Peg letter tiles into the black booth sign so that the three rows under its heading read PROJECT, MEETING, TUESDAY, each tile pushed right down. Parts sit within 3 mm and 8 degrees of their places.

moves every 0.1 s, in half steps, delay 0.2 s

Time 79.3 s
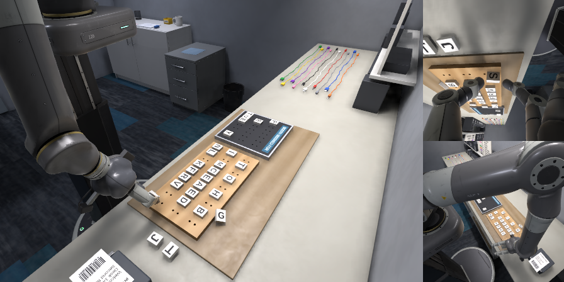C537 R450627359536586537427501569038t500468676i530624657m500530678r470625657e429468351

R497518497524500479500
R502518501514502486500
hold
hold
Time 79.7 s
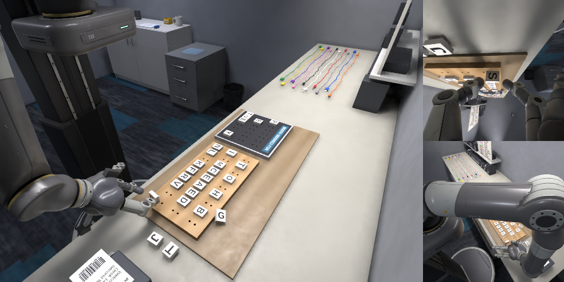C537 R449630358550569553427500568038t500468676i530624657m500530678r470625657e418484343

hold
hold
R501502503
R505504504500498500500
R507506505
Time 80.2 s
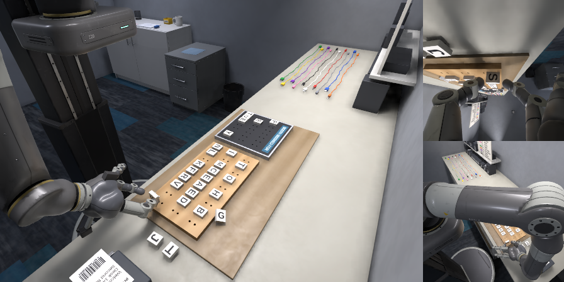C537 R449630359551567554428500569038t500468676i530624657m500530678r470625657e417488342

R509506506
R506508507
R504508506
R506506507
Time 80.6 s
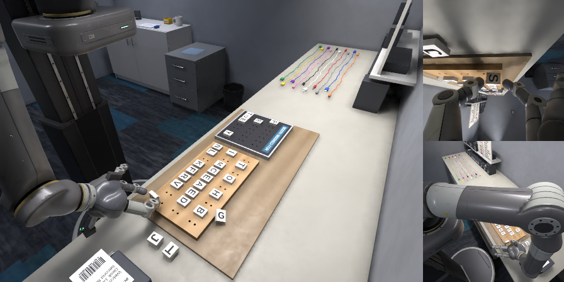C537 R451632360551567554427500568038t500468676i530624657m500530678r470625657e418489342

R506506507
R506508507
R506508507
R507506505
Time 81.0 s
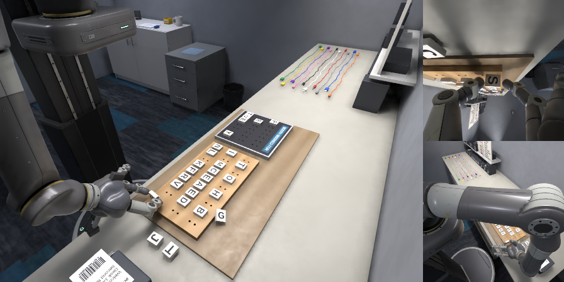C537 R452633361551567554427500568038t500468676i530624657m500530678r470625657e418490342

hold
hold
R499500502t500502500m500499500
Rt500505500m500495500
R500500500
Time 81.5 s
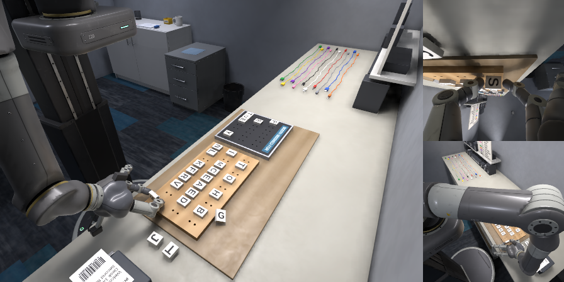C537 R453634362551567554427500568038t500468676i530624657m500530678r470625657e419491342

Rt500505500m500495500
Rt500501500m500498500
Rt500503499i500498501m500494498r500497502
Rt500506498i500494505m500489497r500493506
R500494500i500493506r500493506
R500484500t500507498i500492506m500489497r500492506
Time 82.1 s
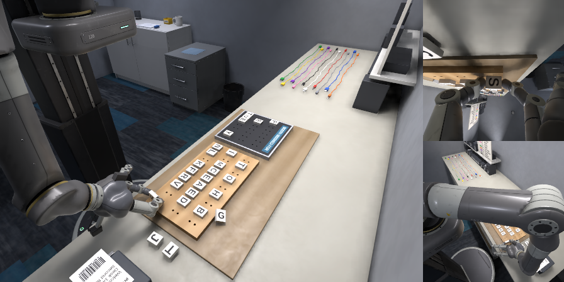C537 R453634362551567554427500568031t500472676i530624658m500526678r470624658e419491342

R501476503494500504500i500492506r500492506
R502474505487498510500i500492506r500492506
R506478507480498518500i500492505r500492505
R508486507473500524500i500492505r500492505
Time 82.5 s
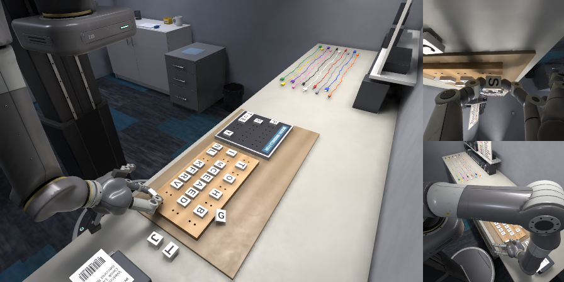C537 R452632362550569553427500568029t500472676i530614665m500525678r470614665e420487343

R507492509472500527500i500492505r500492505e547432534
R507494509472500527500i500492505r500492504e548440537
R508496507470498527500e550448537
R508498507469498528500e544456535
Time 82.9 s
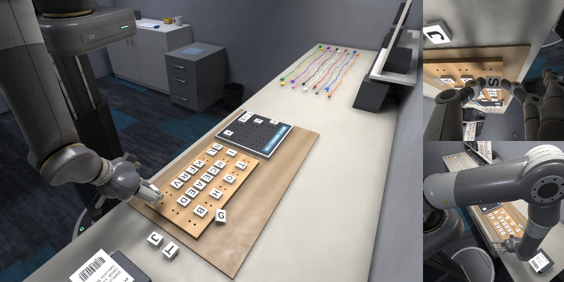C537 R454629364537584539426501568029t500472676i530605672m500525678r470604672e428473349

R506498507475500524500i500499500r500496502e530468527
R504498506480500518500e511480515
R502500505486498514500e487492499
R500502511488498514500i500498501e448504474
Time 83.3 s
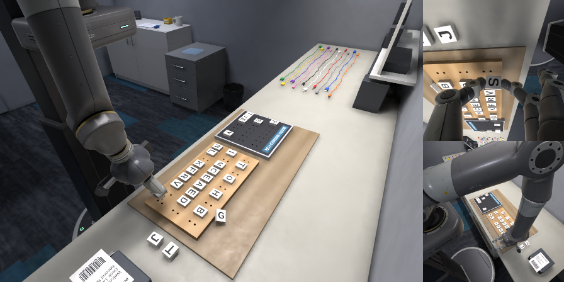C537 R455628365520596520426501567029t500472676i530599675m500525678r470598675e437463356

R504502506483500515500e430516465
R507500503476500521500
R509502506472500525500e533516505
R513506510470498527500e568518519
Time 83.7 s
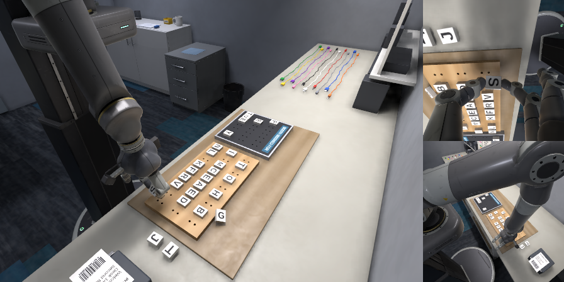C537 R455629366508599509425500567029t500472676i530597675m500525678r470595676e428464352

R508512507473498524500e585522530
R504518506480500518500e575524528
R503518503487500512500
R499516502
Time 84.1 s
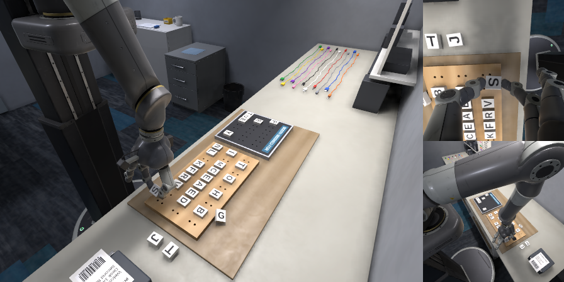C537 R456630367490599489425500566029t500472676i530597676m500525678r470595676e439468355

R498510499
R498508499
hold
R502502501
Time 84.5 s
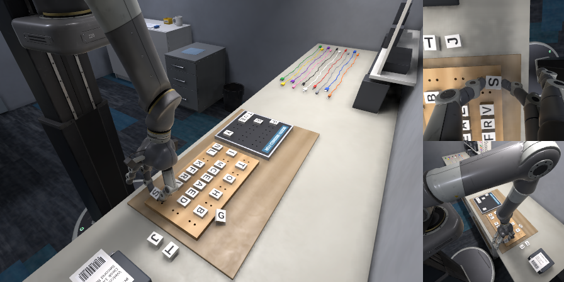C537 R456633367485597483425500566029t500472676i530597676m500525678r470595676e446472357

hold
hold
Rt500506498i500499500m500492497
Rt500502499m500497499
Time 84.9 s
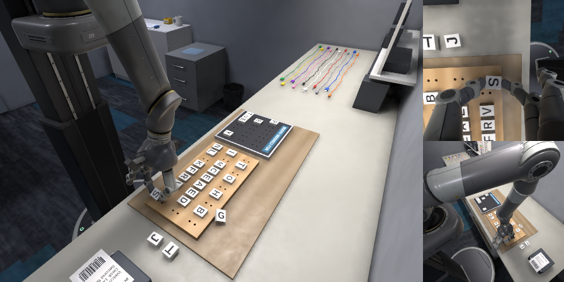C537 R456634367485597483425500566029t500472676i530597676m500525678r470595676e446472357

Rt500499500i500501500m500501500
Rt500498500i500501500m500502500
Rt500497500m500503500
Rt500497500
Ri500502499m500502500r500502499
Ri500514492r500515492
Ri500516490r500522487
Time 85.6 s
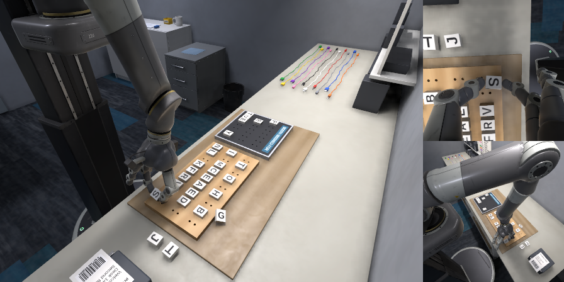C537 R456634367485597483425500566036t500469676i530597676m500529678r470595676e446472357

R500492500i500515490r500521486
R500480500i500514490r500513490
R498474499507500494500i500512491r500508493
R495472496514500486500r500505496
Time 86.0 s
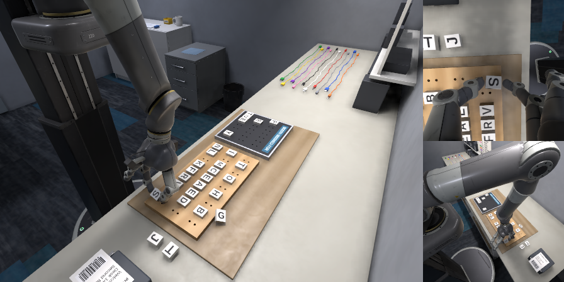C537 R456633367485597483425500566038t500468676i530612667m500530678r470615665e446472358

R489480489526500478500i500503497r500504497
R485490489535500471500i500502498e398480465
R489496491532500474500e429488478
R496500490522500479500i500504496e490488503
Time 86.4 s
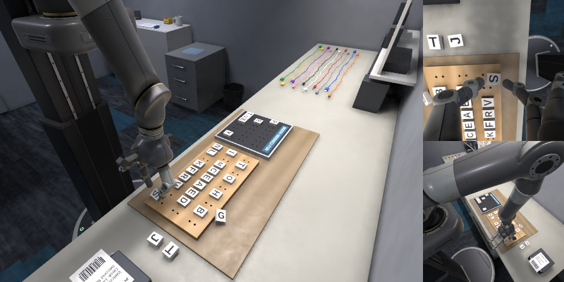C537 R455628367494600494425500566038t500468676i530623658m500530678r470624657e435465355

R499502491516500481500e552488526
R498500495518500483500e557494525
R493498495519500484500
R488502493526500478500
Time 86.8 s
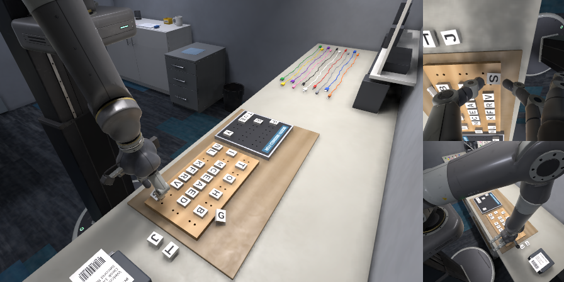C537 R454628365511599512425501566038t500468676i530622659m500530678r470625657e432462354

R489504491530500475500
R492508493525500480500
R495510496517500485500
R496506498
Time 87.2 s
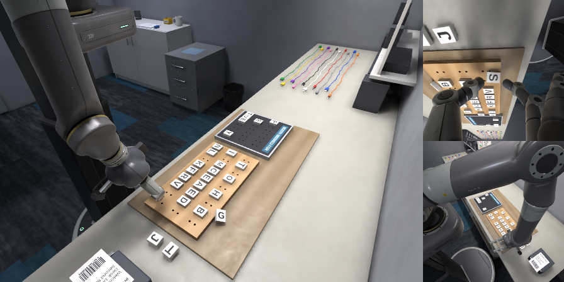C537 R453628364526592529425500566038t500468676i530622659m500530678r470625657e433466353

R498502499
hold
hold
hold
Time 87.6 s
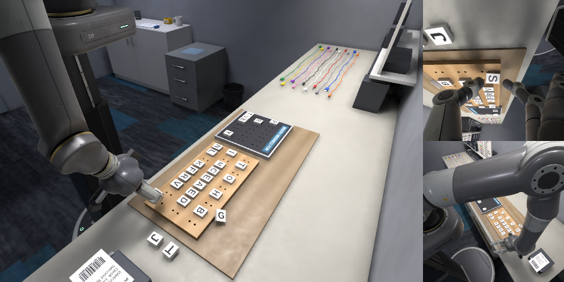C537 R452629363532588536425500566038t500468676i530622659m500530678r470625657e429470350

R501504503503502499500
R503508503
R505510504501502498500
R505510504e488510493
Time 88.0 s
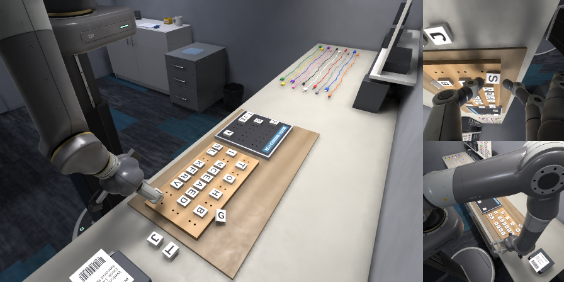C537 R453629364532587537425500566038t500468676i530622659m500530678r470625657e429471350

R503510503
R503510503
R505508504
R505508504
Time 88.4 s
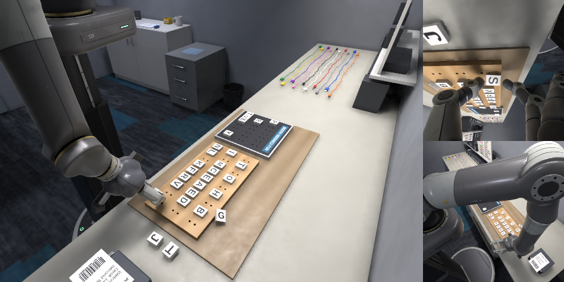C537 R454632364533587537426500567038t500468676i530622659m500530678r470625657e428473348

R501506503
hold
hold
hold
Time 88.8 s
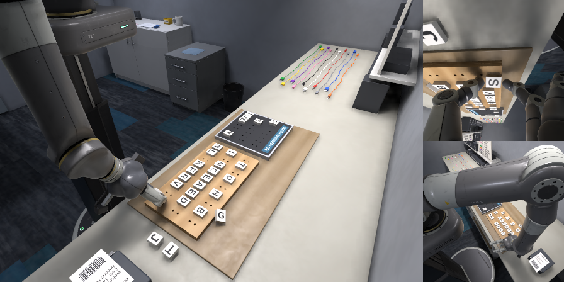C537 R454633365533587537426500567038t500468676i530622659m500530678r470625657e428475348

Rt500505500i500502498m500495500
hold
Rt500505500m500495500
Rt500501500m500499500
Rt500503499i500502498m500494498r500499501
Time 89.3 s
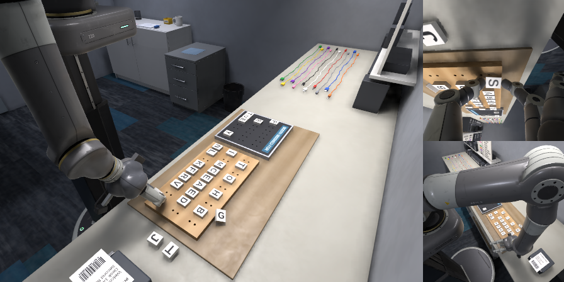C537 R454633365533587537426500567031t500472676i530621660m500526678r470625657e428475348

Rt500506498i500499501m500490497r500495504
R502496501i500494505m500489497r500491508
R502488501t500507498i500492506m500489497
R504476506498498499500i500492506r500492506
R512464518496492498500i500494504r500492506
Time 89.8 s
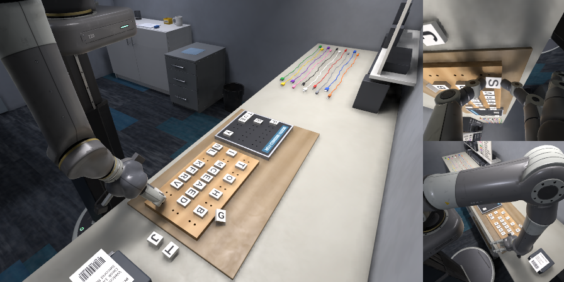C537 R454633365533587537426500567029t500472676i530619662m500525678r470620661e428475348

R526460537490480494500i500494504r500492505
R545468559479458487500i500494504r500493505
R555478577472440484500i500494503r500494503e483480504
R558486580470432483500e474496494
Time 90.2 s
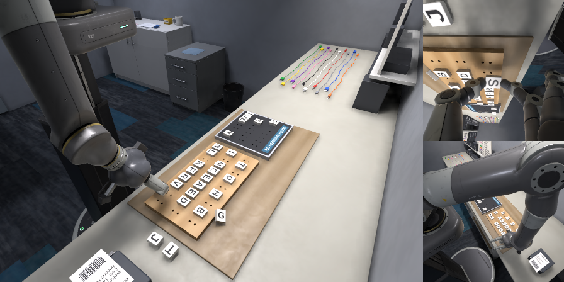C537 R458626369533588535421505561029t500472676i530609669m500525678r470610669e428467351

R557488577469432485500i500497502r500498501
R555490577471432486500i500495503r500495503
R554494574473430487500
R554496574475430488500i500499500r500496502
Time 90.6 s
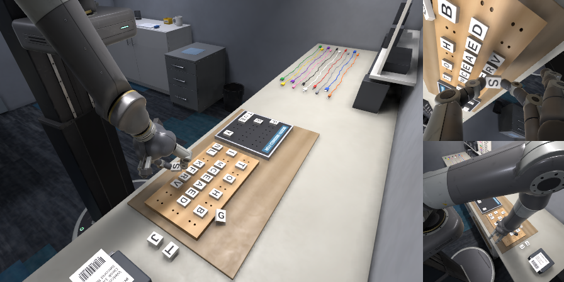C537 R470623386527592530404524513029t500472676i530603672m500525678r470604672e424466350

R556496575475430488500i500499500
R554496574476428490500
R551498571478430491500i500497501r500498500e609486571
R550500568479436494500e600486578
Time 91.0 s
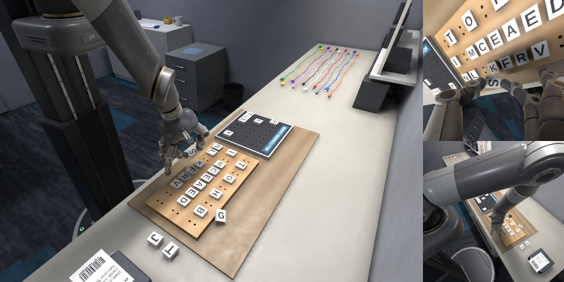C537 R482622403521595524415530456029t500472676i530600674m500525678r470599675e437468354

R543500563481438494500i500497501r500497501
R539500557484442496500
R539500553486448497500
R537500552487450499500
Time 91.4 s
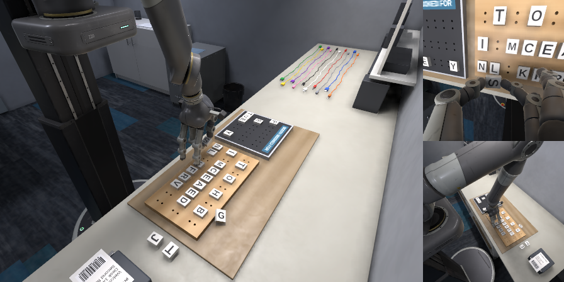C537 R492622418516597517451523416029t500472676i530596676m500525678r470597675e460464372

R536500549487452499500
R534500549489454500500
R533500546489456500500
R534502544489456500500
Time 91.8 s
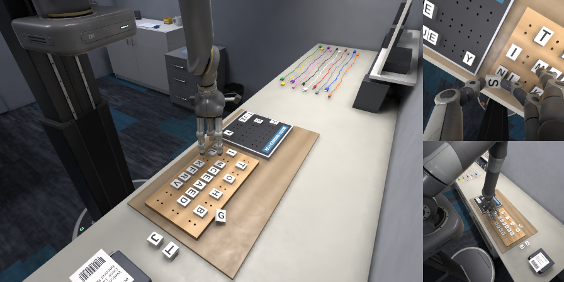C537 R501622429511598513488514402029t500472676i530595676m500525678r470596676e476459398

R533504546489456500500
R533504546491456501500
R538504550490452503500e509510616
R546508562488440502500
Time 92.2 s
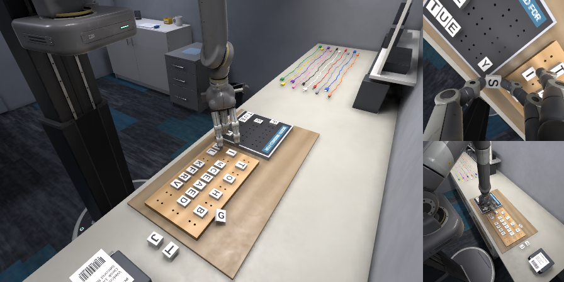C537 R508623439508599509523507403029t500472676i530595676m500525678r470595676e484457427

R555512577488430504500
R557518582490434504500
R552522573491446505500
R536524549495470502500
